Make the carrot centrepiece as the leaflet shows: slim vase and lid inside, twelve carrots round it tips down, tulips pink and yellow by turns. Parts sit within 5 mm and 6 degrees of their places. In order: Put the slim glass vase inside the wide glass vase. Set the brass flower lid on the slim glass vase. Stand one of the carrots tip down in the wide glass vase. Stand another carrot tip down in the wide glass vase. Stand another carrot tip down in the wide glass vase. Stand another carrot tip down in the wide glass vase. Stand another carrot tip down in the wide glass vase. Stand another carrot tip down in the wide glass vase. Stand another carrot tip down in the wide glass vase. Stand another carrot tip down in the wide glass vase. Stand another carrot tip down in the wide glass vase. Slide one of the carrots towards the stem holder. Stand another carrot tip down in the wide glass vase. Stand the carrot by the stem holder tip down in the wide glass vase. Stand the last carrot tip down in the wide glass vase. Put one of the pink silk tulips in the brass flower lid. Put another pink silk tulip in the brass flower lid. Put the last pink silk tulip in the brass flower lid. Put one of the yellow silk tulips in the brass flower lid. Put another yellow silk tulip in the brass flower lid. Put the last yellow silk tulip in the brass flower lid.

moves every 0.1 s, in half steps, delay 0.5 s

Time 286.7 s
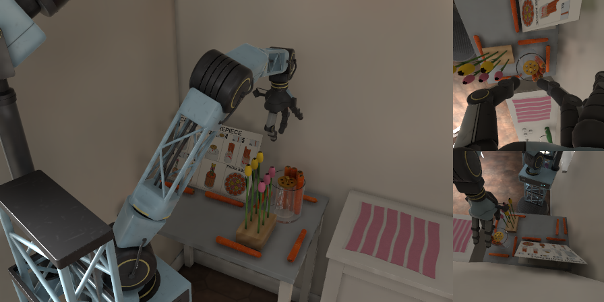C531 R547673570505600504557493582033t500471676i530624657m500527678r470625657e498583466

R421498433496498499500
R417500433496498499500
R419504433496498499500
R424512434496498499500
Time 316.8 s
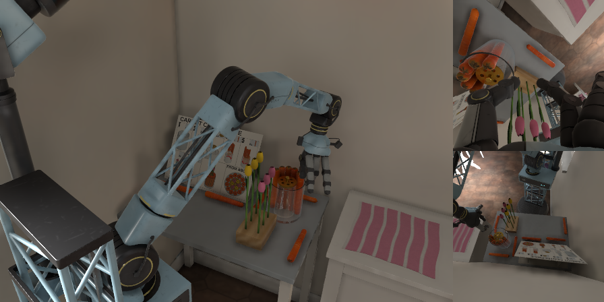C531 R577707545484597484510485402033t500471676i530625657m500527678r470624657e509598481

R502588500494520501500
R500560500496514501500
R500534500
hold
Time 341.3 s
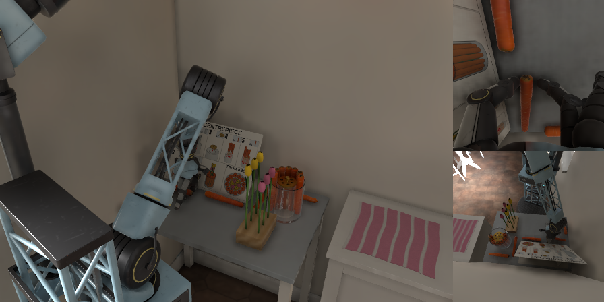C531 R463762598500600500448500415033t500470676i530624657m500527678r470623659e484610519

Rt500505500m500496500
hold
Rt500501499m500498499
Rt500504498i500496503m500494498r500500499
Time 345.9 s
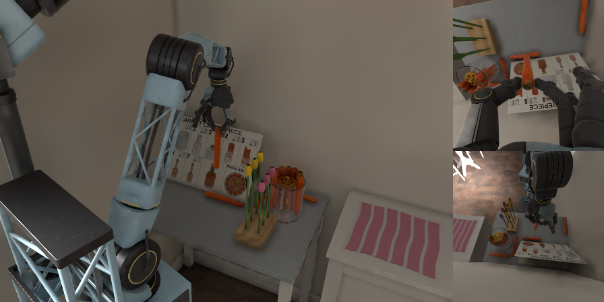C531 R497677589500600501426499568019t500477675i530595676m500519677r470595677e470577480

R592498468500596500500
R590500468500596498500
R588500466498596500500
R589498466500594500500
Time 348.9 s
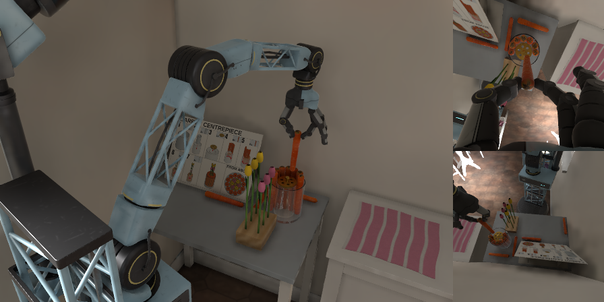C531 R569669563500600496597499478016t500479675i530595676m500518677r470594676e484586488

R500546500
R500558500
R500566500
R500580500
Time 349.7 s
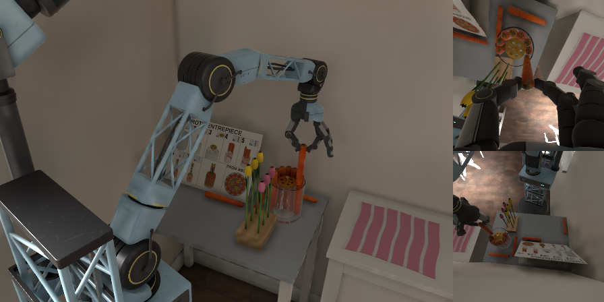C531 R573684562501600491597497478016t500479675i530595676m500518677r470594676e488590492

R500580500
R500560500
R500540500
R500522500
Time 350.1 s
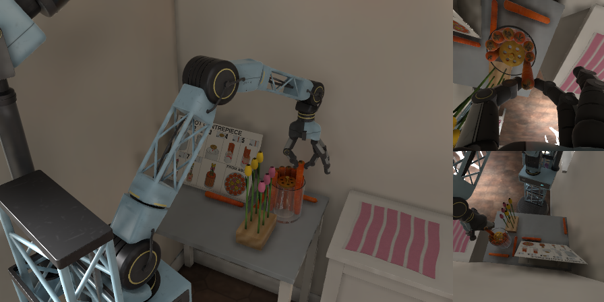C531 R573705562501600490597497478016t500479675i530595676m500518677r470594676e492595497

R500514500
hold
hold
hold
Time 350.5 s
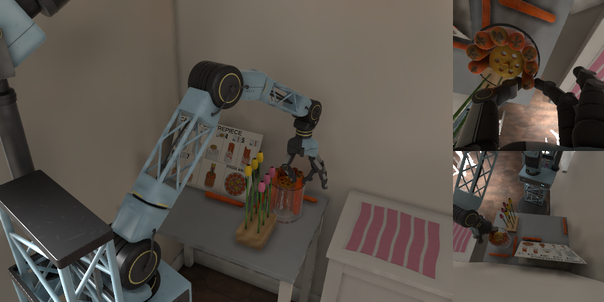C531 R573718562501600490597497478016t500479675i530595676m500518677r470594676e494599500

Rt500509497m500486495
Rt500503499m500495498
Rt500499500m500501500
R500502500
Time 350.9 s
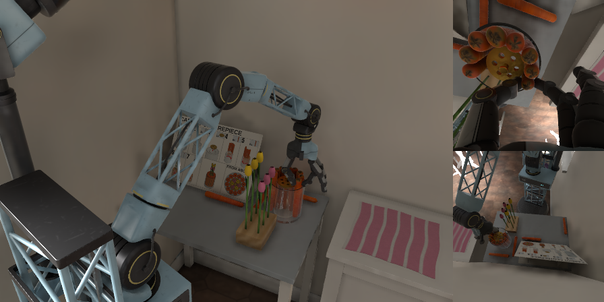C531 R573721562501600491597497478016t500479675i530595676m500518677r470594676e495600500

Rt500499500
Rt500499500m500500499
Rt500497500i500502499m500503500r500502499
Rt500494500i500511495m500506500r500511495
Rt500493500i500520489m500506501r500516491
Rt500496501i500520488r500521488
Ri500516489r500519487
Ri500511491r500514490
R500498500i500508494
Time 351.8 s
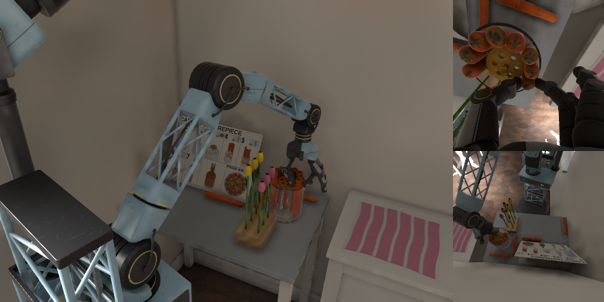C531 R573721562501600491597497478022t500476675i530595676m500522677r470595676e495600500

Ri500505496r500504497
hold
hold
R500498500r500501499
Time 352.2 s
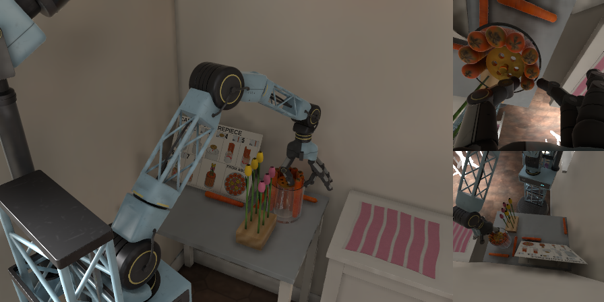C531 R573721562501600491597497478033t500470676i530616664m500527678r470617664e495600500

Rr500502498
R500492500
R500474500
R500452500
R496422501500504500500
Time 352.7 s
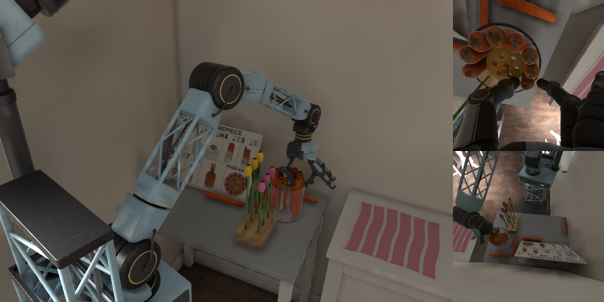C531 R573721562501600491597497478034t500470676i530624657m500527678r470623659e494600500

R486408502500508500500r500503497
R447424519502512500500
R405454539502514502500
R379480552502516502500
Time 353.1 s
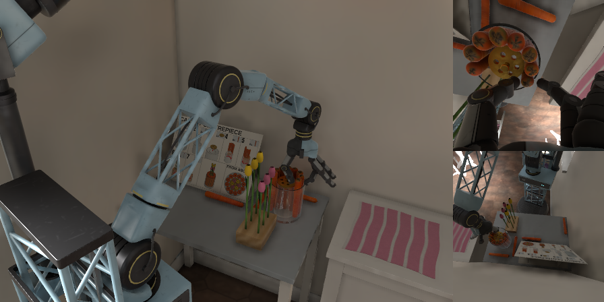C531 R573717562501600491597497478034t500470676i530624657m500527678r470623659e494599500

R375492552502516502500
R374498548502516502500
R375500550502514500500
R377502550504514499500
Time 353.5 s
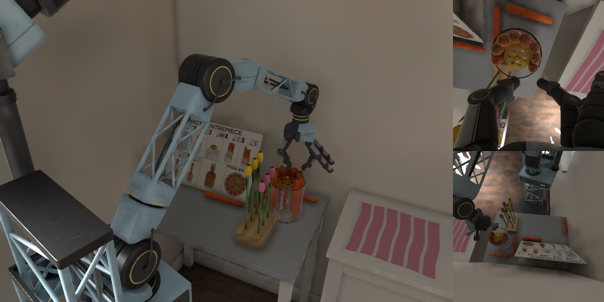C531 R566701564501600492596497471034t500471676i530624657m500527678r470623659e488593496

R376506548504516501500
R380522545504518501500
R385544540502518502500
R400574530502516502500
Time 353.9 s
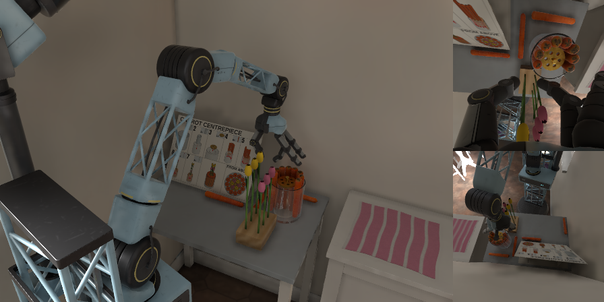C531 R540700575500600494592498460034t500471676i530624657m500527678r470622659e475587496

R418596520504516501500e488514526
R437614509504516499500e503520530
R450622503504516499500e510526535
R459620499504514499500e511530539
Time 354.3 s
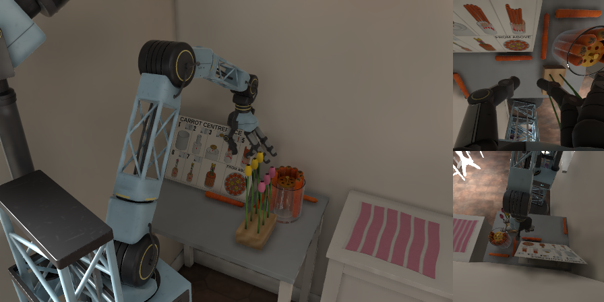C531 R511704586500600496585498448034t500471676i530624657m500527678r470622659e461584498

R465606498504514499500e510530537
R475578498504510499500
R484550499504506499500
R493522497
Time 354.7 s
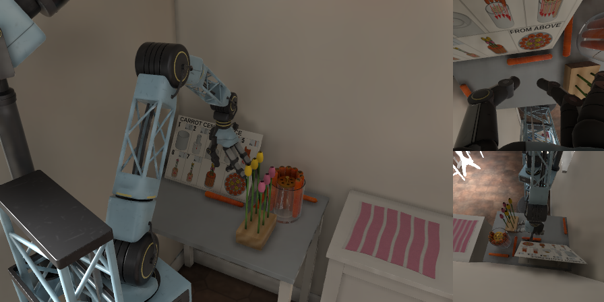C531 R498724588500600498579499439034t500471676i530624657m500527678r470622659e459587503

R498506498
hold
hold
R506516509
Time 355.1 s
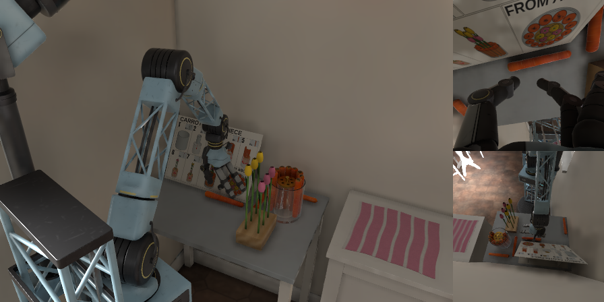C531 R491744588500600500574500433034t500471676i530624657m500527678r470622659e461593511

R511532518
R511542518
R508538509
R502534502500500500500
R500530502
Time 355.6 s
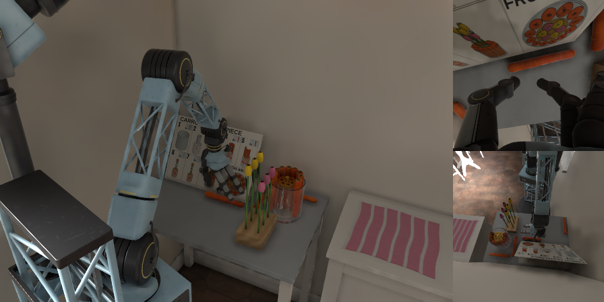C531 R491745588500600501573500432034t500471676i530624657m500527678r470622659e461594512

R500518500
Rt500499500
hold
hold
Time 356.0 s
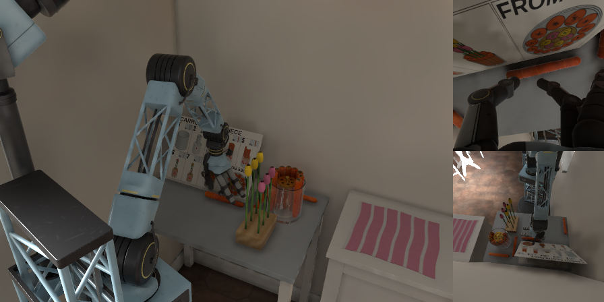C531 R493753591500600500573500432034t500471676i530624657m500527678r470622659e463599517

R496506487
R490504475
R485504462
R484506456t500499501
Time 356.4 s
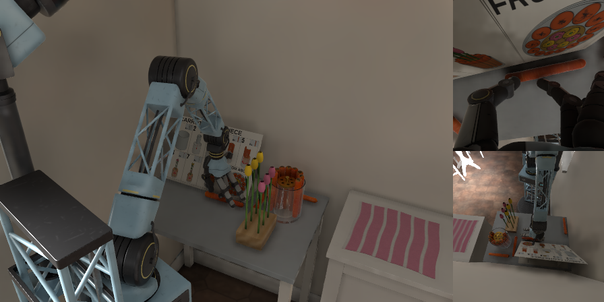C531 R493756591499600501573501432033t500471676i530624657m500527678r470622659e464601519

R485504452
R487504449
R490500453
R490494455t500501500
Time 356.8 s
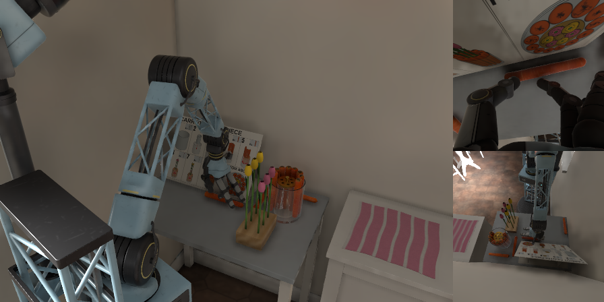C531 R492755589499600501573501432033t500471675i530624657m500527678r470622659e463600517

R494476467
R497456480
R498448490
R500456498
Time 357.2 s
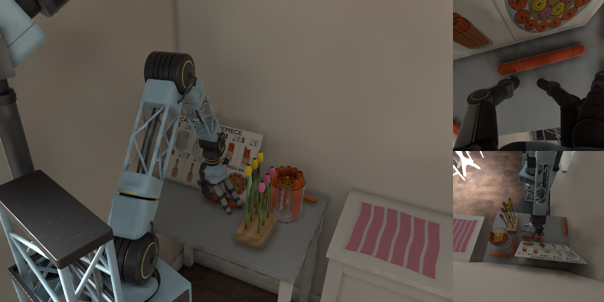C531 R489756580500600501573501432034t500470676i530624657m500527678r470622659e462596514

R500474500
hold
hold
hold
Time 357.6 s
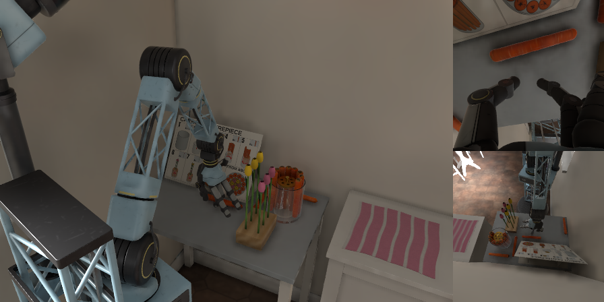C531 R487752573500600501573500432034t500471676i530624657m500527678r470622659e460590508

R498502514500506500500e507506507
R493506532500512500500e513514516
R487514553500522500500e509524531
R483516566500528500500e507532539
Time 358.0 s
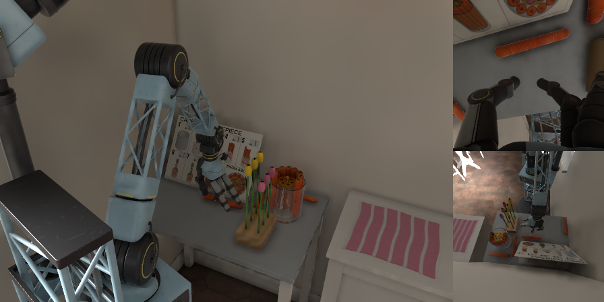C531 R487746572500600500573500432033t500471676i530624657m500527678r470622659e458587504

R482516570500530502500e505536542
R485514566500528502500e507534537
R488512549502522500500e509524527
R491508532502514500500e509514515
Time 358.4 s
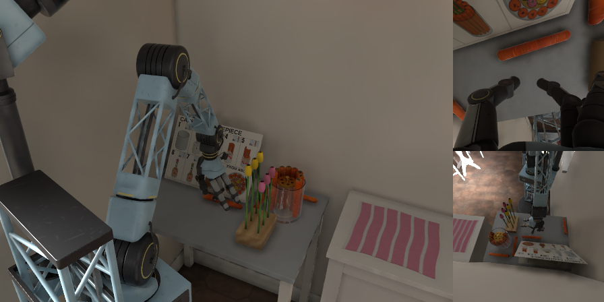C531 R487746575500600500570500429033t500471676i530624657m500527678r470622659e460589505

Re505506505
R499500504
hold
hold
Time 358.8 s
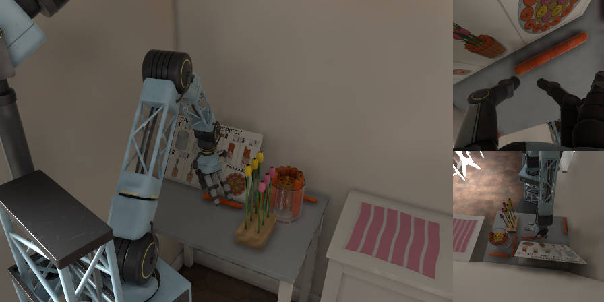C531 R483750589499600499554500416033t500471676i530624657m500527678r470622659e461596514

R500520498
R498538498
R498552500
R498546498
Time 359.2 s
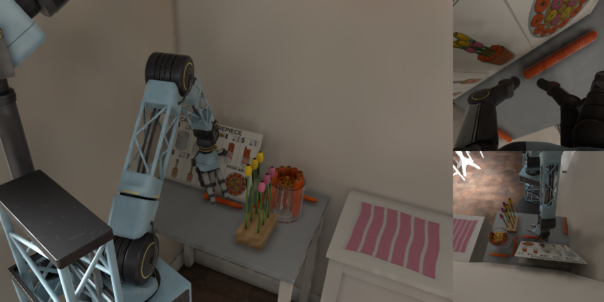C531 R482751594500600500549500413033t500471676i530624657m500527678r470622659e462598516

R500532490
R501516482
R501506471m500499500
R502502463
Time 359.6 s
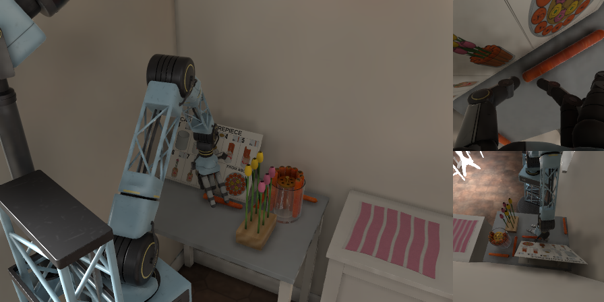C531 R482756594499600500549500413033t500471676i530624657m500527678r470622659e462600518

R503500457
R504500455
R506500454t500500499e509484480
R508500454e509484480
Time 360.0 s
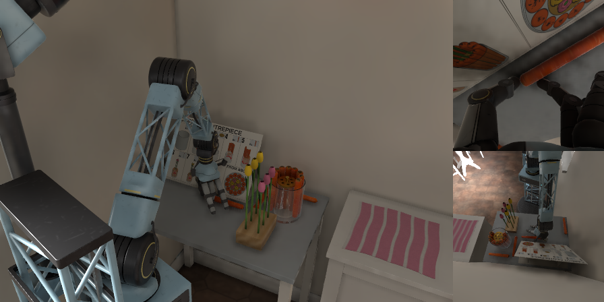C531 R482762590499600500549501413034t500471676i530624657m500527678r470622659e463602520

R510500454e509486480
R512500455m500501500e509486480
R517500456e511488482
R517496460e511486482
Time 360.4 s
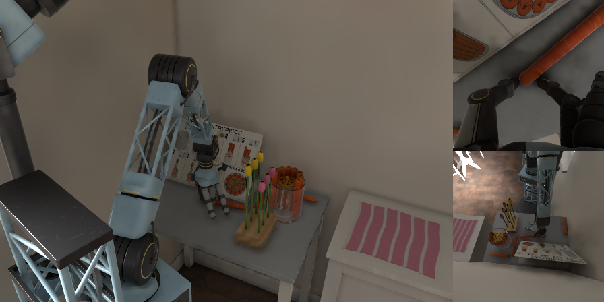C531 R482762582499600501549501413033t500471676i530624657m500527678r470622659e463599517

R512476474e501480473
R506454487e492472467
R501448496e488472468
R500458500e490478475
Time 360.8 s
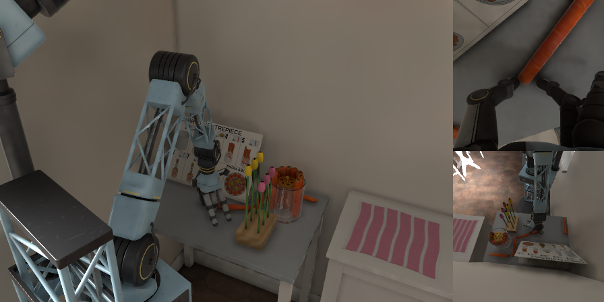C531 R485762573500600501549501413033t500470675i530624657m500526678r470622659e465596513

R500478502e496490487
R500490500e499496494
hold
R500500500
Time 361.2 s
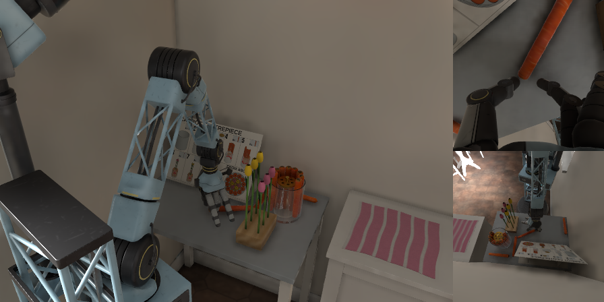C531 R487754568500600501549501413034t500470675i530624657m500527678r470622659e465590505

R500500502500502500500
R503498504500514500500
R505496507500528500500
R510494512500542500500
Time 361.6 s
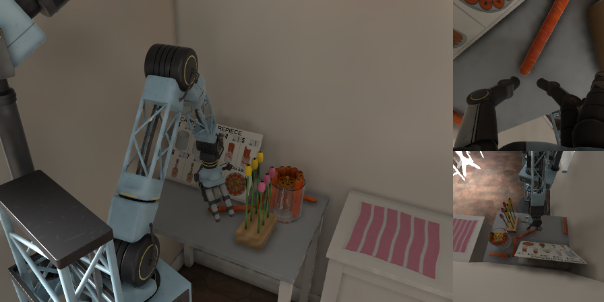C531 R487751568500600500549501413034t500470675i530624657m500527678r470622659e465588503

R513494514500552500500
R510494512500544500500
R505496507500528500500
R505498503500514500500
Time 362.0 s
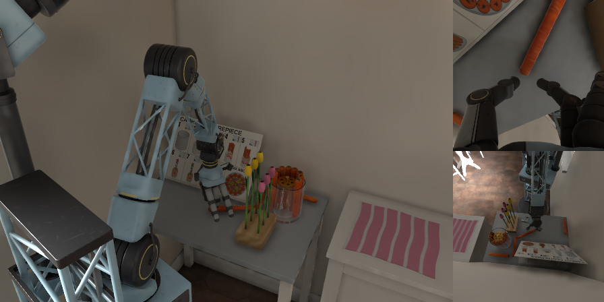C531 R487751569499600500540501408034t500470675i530624657m500527678r470622659e464589504

hold
hold
hold
R500520502500500498500t500499500m500501500
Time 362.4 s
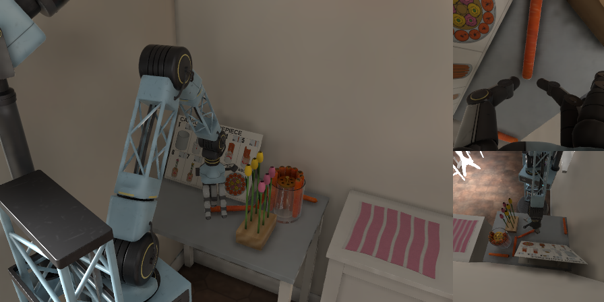C531 R489750571499600500511500401034t500470675i530624657m500527678r470622659e460589506

R503540504e513522526
R503552504
R504546501500502500500
R500536498
R498526500
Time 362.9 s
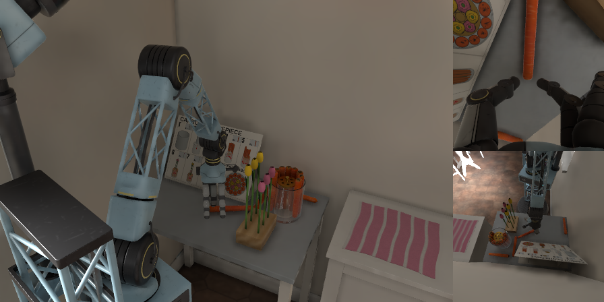C531 R490750571499600500509500400034t500470675i530624657m500527678r470622659e460590506

hold
R500504500
Rt500499501
Rm500501501
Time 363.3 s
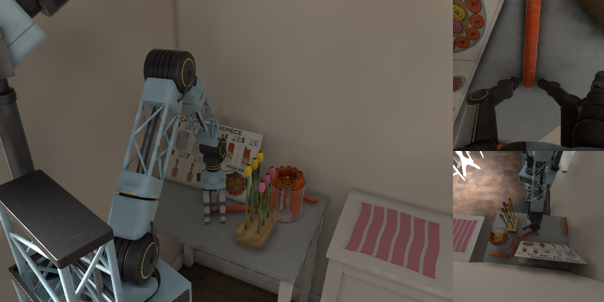C531 R490760572500600500508500400035t500470675i530624657m500528678r470622659e463596513

Rt500500501m500500501r500502498
Rt500504501m500496501
R498504498
R498504498t500505500m500495500
Rt500506500m500494500
Rt500506500m500494500
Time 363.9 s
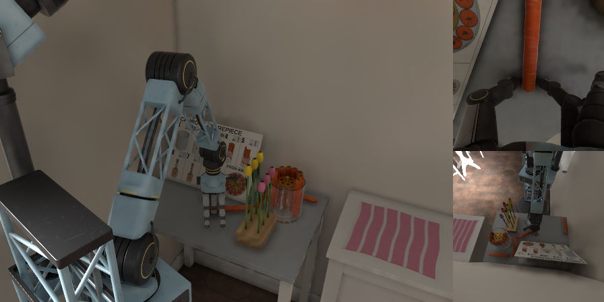C531 R490762572500600500508500400035t500470676i530624657m500528678r470622659e463596514

Rt500506500m500494500
Rt500503500m500498500
Rt500504498m500494498
Rt500507497i500496503m500490496r500499500
Rt500509497i500492507m500486495r500495504
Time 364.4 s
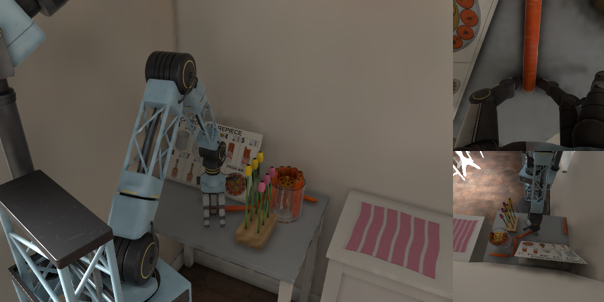C531 R490762572500600500508500400028t500473676i530624657m500524678r470621660e463596514

Rt500509497r500492506
Ri500492506m500488496r500494505
Ri500492506r500496503
Ri500492505r500499501
R500500498i500492505r500498501
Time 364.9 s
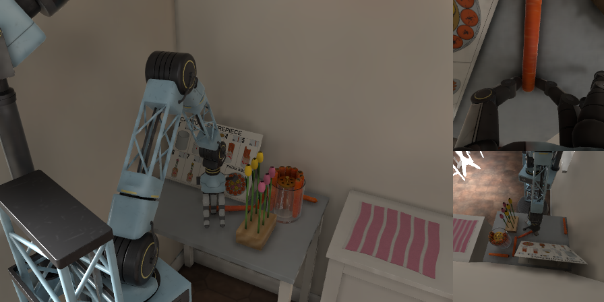C531 R490762572500600500508500400022t500476676i530622659m500521678r470619662e463596514

R502488498498500498500i500492505m500489496
R502470500499500496500i500492505
R502456500t500508498i500493504r500496502e489476473
R504454499499500496500m500490497r500495503e498474468
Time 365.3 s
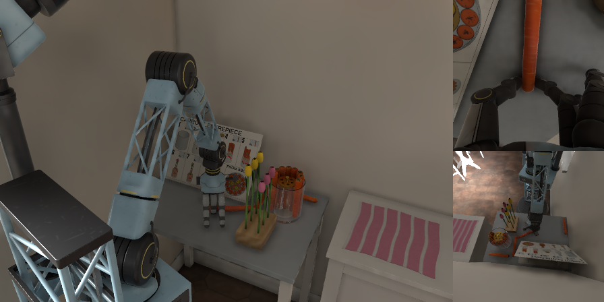C531 R490762572500600501508501400022t500476676i530613667m500521678r470610669e463596514

R508456501499500494500r500495503e495476470
R506456501499500494500i500498501r500495502e487478474
R508454501501500494500e489478473
R512456500501500494500e491478473
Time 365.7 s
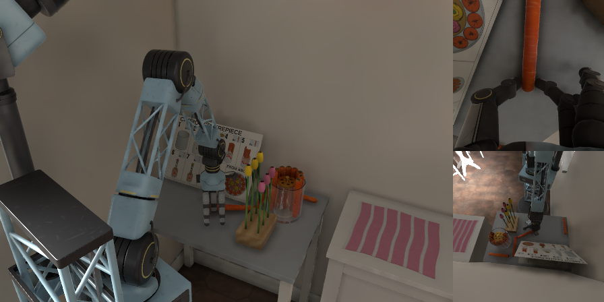C531 R490757572502600500508500400022t500476676i530602673m500521678r470607671e461593511

R512456500i500498501r500495502
R514458502499500496500e496484476
R517458503499500494500e496484476
R518460501499500494500
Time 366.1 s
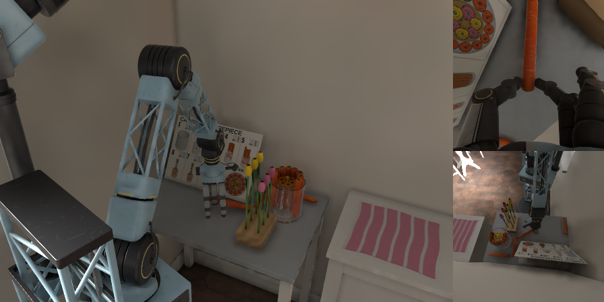C531 R491749572505600500508500400021t500477676i530599675m500521678r470601674e460590506

R520462500501500494500
R524462500501500494500
R527464501501500494500
R525460504
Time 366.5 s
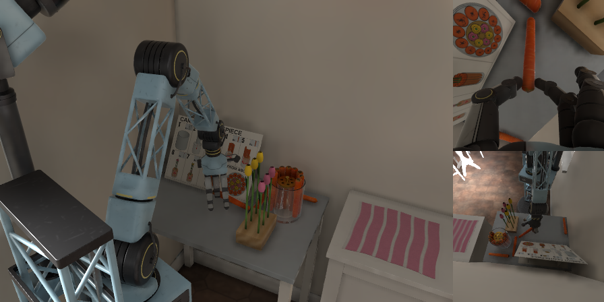C531 R495739572509600501508500400021t500477676i530598676m500521678r470596676e459585499

R520442500500500500500
R516420499499500506500
R510400498498500513500
R506392501499500516500
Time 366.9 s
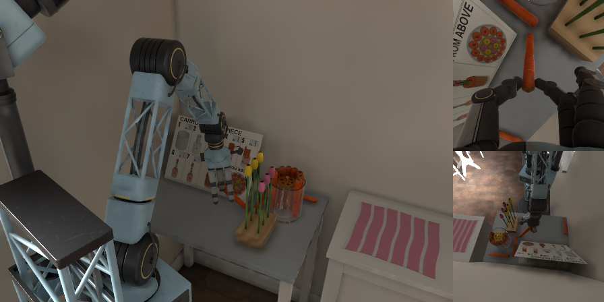C531 R499732573513599501508500400021t500477676i530598676m500521678r470595676e458582496

R502386502498500514500
R500382500498500511500
R500378500497498507500
R502378500499492504500
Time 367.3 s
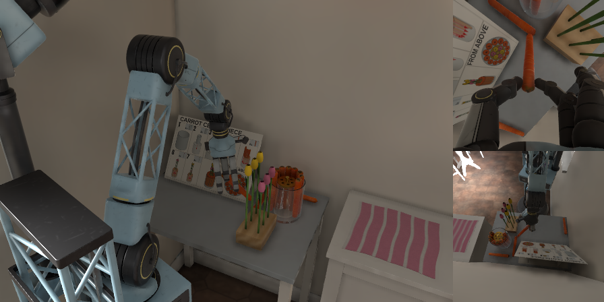C531 R503715573509600501508500400021t500477676i530597676m500521678r470595676e458578487

R510388498498466502500
R518402499498436502500
R524436498498420500500
R524470498500416500500
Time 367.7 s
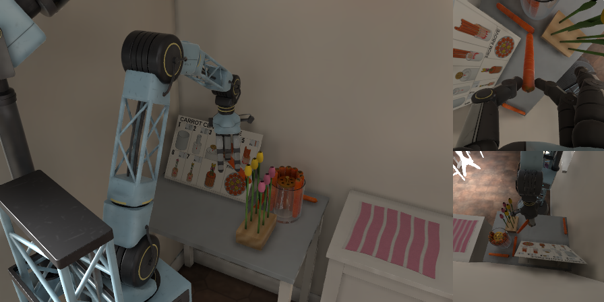C531 R503694573502600500508500400021t500477676i530597676m500521678r470595676e457574480

R524490498500416500500
R526494499498416500500
R524498498498416500500
R524500498500418500500
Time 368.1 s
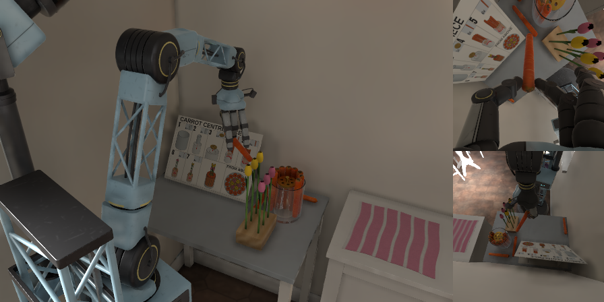C531 R506671573501600500545500411021t500477676i530597676m500521678r470595676e456571472

R524500498500418500500
R524498496500418500500
R524500498500418500500
R524500498500418500500
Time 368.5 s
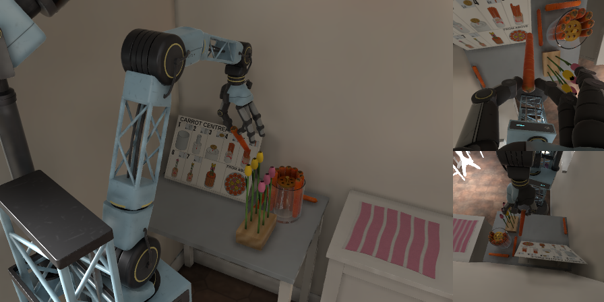C531 R511669572500600500588500453021t500477676i530597676m500521678r470595676e460572472

R526500497500416500500
R524500498500416500500
R524498496500418500500
R524498496500418500500
